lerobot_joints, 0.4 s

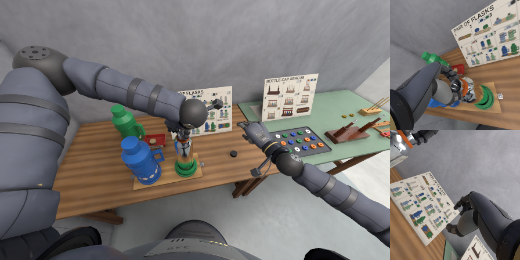R joints 13 61 -39 126 -22 -21 59, 526 -177 1036, 74 19 -65, 47 54 70, 27, tips 15 17 124, 15 76 125, 6 44 74, -10 40 66, -21 39 60. L joints 106 21 -107 120 71 -99 135, 458 80 1071, 0 0 -100, -79 -62 0, 33, tips 15 -24 124, 24 -70 125, 5 -73 126, -10 -40 58, -21 -40 53. Torso joints 773. Base. Camera 128 6 1482, 65 5 -76, 7 -100 0
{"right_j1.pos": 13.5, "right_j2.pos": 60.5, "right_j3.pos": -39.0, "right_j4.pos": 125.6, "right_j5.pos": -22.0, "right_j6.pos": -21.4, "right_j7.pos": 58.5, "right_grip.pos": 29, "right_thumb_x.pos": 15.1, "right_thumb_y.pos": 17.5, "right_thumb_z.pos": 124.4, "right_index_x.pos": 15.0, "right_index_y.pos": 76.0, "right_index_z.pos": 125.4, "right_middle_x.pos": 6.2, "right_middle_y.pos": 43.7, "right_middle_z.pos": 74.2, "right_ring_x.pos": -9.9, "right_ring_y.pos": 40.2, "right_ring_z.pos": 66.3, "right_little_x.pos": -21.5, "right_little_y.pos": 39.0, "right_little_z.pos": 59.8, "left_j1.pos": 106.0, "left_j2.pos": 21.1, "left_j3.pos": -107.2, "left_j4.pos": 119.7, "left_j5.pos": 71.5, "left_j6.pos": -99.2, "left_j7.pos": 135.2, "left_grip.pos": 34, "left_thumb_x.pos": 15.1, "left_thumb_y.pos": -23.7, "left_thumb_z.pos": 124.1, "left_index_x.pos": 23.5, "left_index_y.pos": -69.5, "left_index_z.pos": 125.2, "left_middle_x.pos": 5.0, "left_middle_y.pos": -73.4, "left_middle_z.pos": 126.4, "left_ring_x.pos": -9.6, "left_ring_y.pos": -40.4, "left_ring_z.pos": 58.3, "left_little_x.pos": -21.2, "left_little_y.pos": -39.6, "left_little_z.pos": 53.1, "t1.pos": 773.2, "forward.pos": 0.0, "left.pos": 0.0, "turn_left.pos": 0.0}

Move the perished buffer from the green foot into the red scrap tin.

{"right_j1.pos": 22.6, "right_j2.pos": 61.2, "right_j3.pos": -49.2, "right_j4.pos": 125.5, "right_j5.pos": -13.2, "right_j6.pos": -23.1, "right_j7.pos": 53.0, "right_grip.pos": 28, "right_thumb_x.pos": 15.2, "right_thumb_y.pos": 17.0, "right_thumb_z.pos": 124.3, "right_index_x.pos": 14.8, "right_index_y.pos": 76.6, "right_index_z.pos": 125.3, "right_middle_x.pos": 6.2, "right_middle_y.pos": 43.4, "right_middle_z.pos": 74.4, "right_ring_x.pos": -10.0, "right_ring_y.pos": 39.7, "right_ring_z.pos": 66.3, "right_little_x.pos": -20.8, "right_little_y.pos": 38.6, "right_little_z.pos": 59.3, "left_j1.pos": 107.0, "left_j2.pos": 21.9, "left_j3.pos": -106.4, "left_j4.pos": 110.4, "left_j5.pos": 72.6, "left_j6.pos": -98.5, "left_j7.pos": 128.1, "left_grip.pos": 19, "left_thumb_x.pos": 18.1, "left_thumb_y.pos": -55.7, "left_thumb_z.pos": 112.2, "left_index_x.pos": 21.6, "left_index_y.pos": -52.5, "left_index_z.pos": 120.3, "left_middle_x.pos": 6.0, "left_middle_y.pos": -52.5, "left_middle_z.pos": 118.4, "left_ring_x.pos": -10.6, "left_ring_y.pos": -42.0, "left_ring_z.pos": 56.3, "left_little_x.pos": -21.1, "left_little_y.pos": -40.3, "left_little_z.pos": 52.2, "t1.pos": 773.3, "forward.pos": 0.0, "left.pos": 0.0, "turn_left.pos": 0.0}
